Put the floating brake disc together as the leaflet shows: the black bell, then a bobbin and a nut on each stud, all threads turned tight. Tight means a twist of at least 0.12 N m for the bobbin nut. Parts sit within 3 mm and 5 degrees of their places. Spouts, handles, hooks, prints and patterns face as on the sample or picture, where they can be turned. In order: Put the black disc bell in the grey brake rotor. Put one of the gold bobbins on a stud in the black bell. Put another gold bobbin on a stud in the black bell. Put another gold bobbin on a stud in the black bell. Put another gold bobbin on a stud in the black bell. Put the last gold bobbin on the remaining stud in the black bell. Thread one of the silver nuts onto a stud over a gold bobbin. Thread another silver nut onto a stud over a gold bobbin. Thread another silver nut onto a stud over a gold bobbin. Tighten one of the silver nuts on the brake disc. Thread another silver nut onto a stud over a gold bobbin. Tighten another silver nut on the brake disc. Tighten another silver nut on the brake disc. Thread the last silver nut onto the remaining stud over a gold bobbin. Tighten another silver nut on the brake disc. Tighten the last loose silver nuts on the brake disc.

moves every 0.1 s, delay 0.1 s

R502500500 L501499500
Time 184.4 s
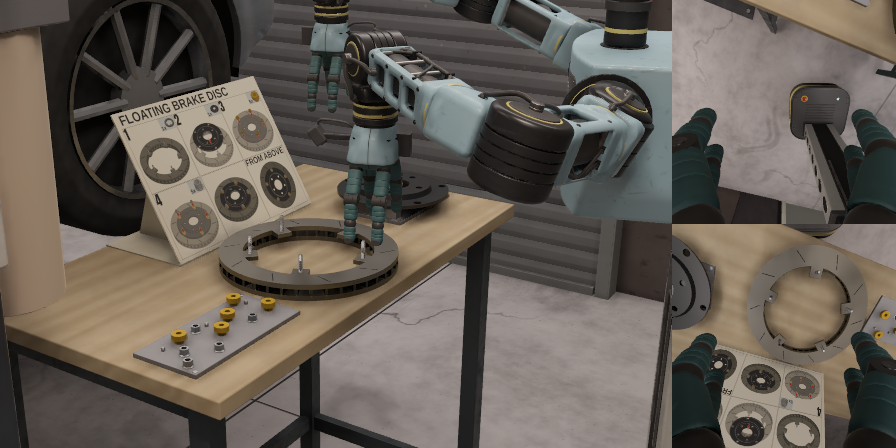C519 R503595687500600500474500403112t519434631i519566631m481566631r481434631e574552714 L517610569500600500526500597112t519566631i519434631m481434631r481566631e553567502

B503501497
B511503489
R500500501 B522506478
B533508467
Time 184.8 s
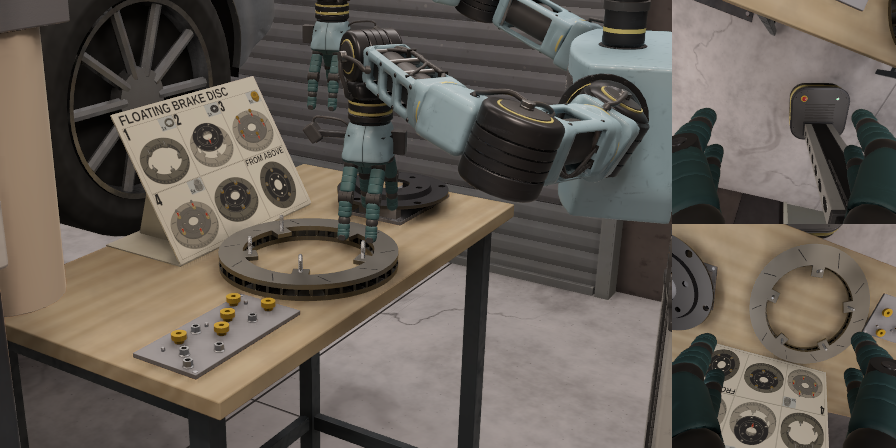C519 R502594690500600500470500404112t519434631i519566631m481566631r481434631e572552716 L512609572500600500529500596112t519566631i519434631m481434631r481566631e544567505

B541510459
B547512454
R500500501 L501500501 B550512451
B550512451
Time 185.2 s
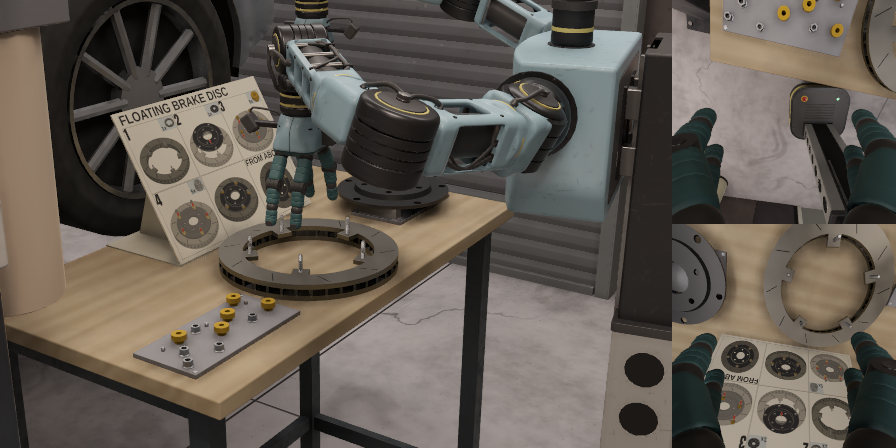C519 R492595708501600500458500409112t519434631i519566631m481566631r481434631e566552723 L485610589501600500542500591112t519566631i519434631m481434631r481566631e510567518

B547511453
B541510458
B534508465
B525507475
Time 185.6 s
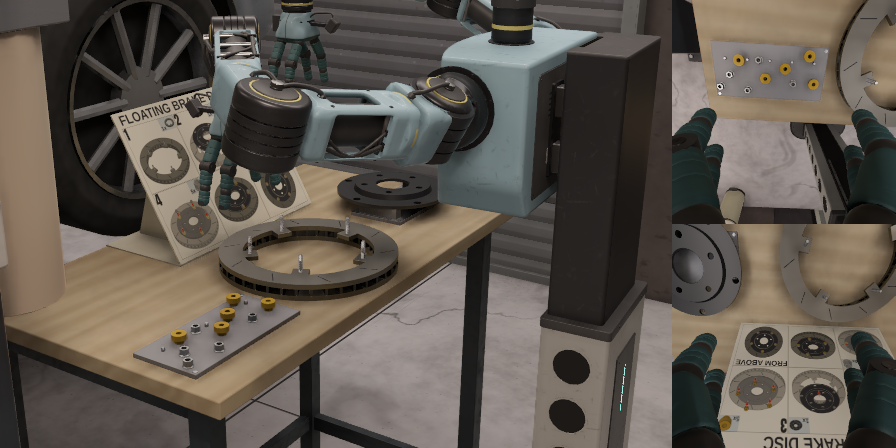C519 R486595725501600500446500416112t519434631i519566631m481566631r481434631e563552731 L465610608501600500553500585112t519566631i519434631m481434631r481566631e480567534

B515504485
hold
hold
hold
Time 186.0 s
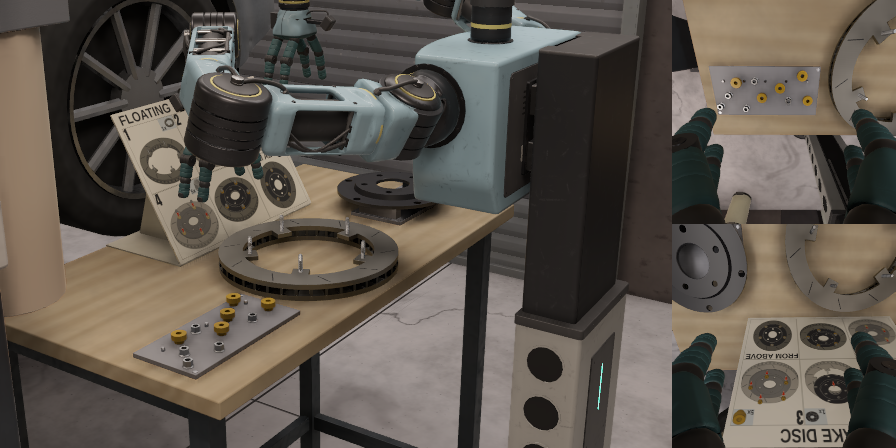C519 R486595728500600500444500417112t519434631i519566631m481566631r481434631e562552732 L462610612500600500556500583112t519566631i519434631m481434631r481566631e474567537

hold
hold
hold
hold
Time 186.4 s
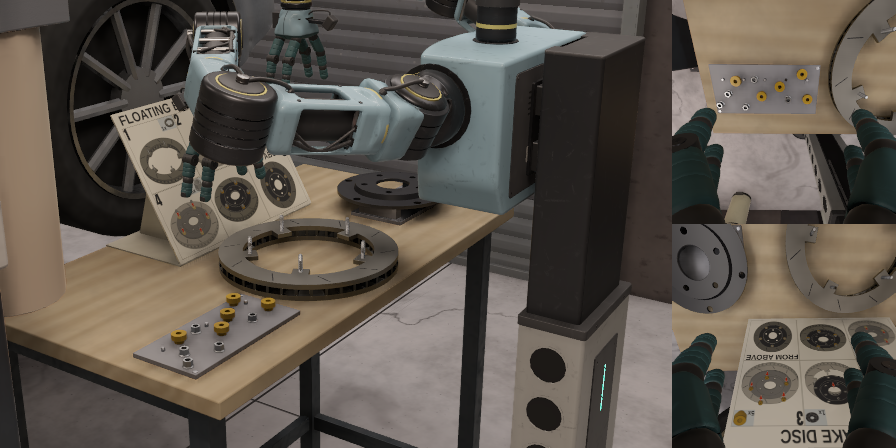C519 R486595729501600500444500417112t519434631i519566631m481566631r481434631e562552732 L461610612500600500556500583112t519566631i519434631m481434631r481566631e474567538

hold
R510499502500494500500t500503500i500497500m500497500r500503500 L504499499500507500500
R518500506500486500500t500512500i500488500m500488500r500512500 L505499499500516500500
R534505513499473501500 L507500499500532500500
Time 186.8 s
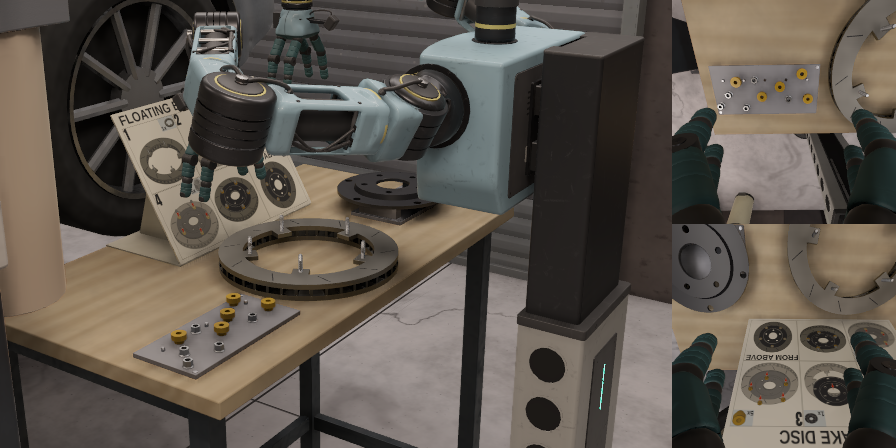C519 R488595729501600500450500413109t519438631i519563632m481563632r481437632e564552733 L462610612500600500562500578112t519566631i519434631m481434631r481566631e474567537

R549511519498462501500t500511500i500489500m500489500r500511500 L510501500500547501500
R562523523498453500500t500511499i500490499m500490499r500510499 L512509501500558501500
R569534525498448500500t500511500i500489500m500489500r500511500 L512518502500563500500
R573545525498445499500t500503500i500495500m500495500r500505500 L511532503500565500500
